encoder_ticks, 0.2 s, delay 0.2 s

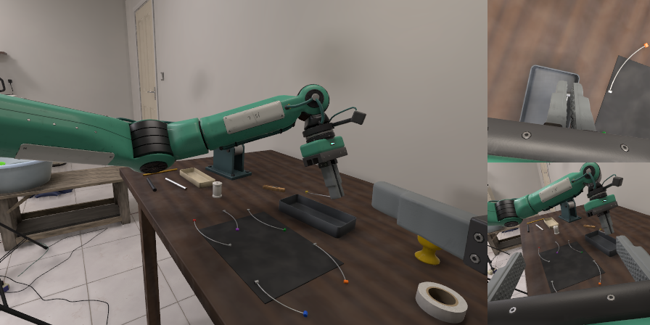R joints 35 25 -10 109 -82 69 -39, 592 -116 1044, 22 97 -7, 98 -21 4, 110. L joints 71 23 -46 58 -106 91 -48, 795 184 898, 13 -42 -90, -96 -29 0, 6. Torso joints 532. Camera 356 -215 1116, 44 86 -27, 89 -45 4
2444,2334,1938,3292,1121,2831,1603,110,2856,2304,1522,2702,841,3084,1506,6,532

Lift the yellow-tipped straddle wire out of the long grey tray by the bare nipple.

2444,2334,1938,3292,1121,2831,1604,110,2851,2310,1523,2727,839,3086,1533,0,532
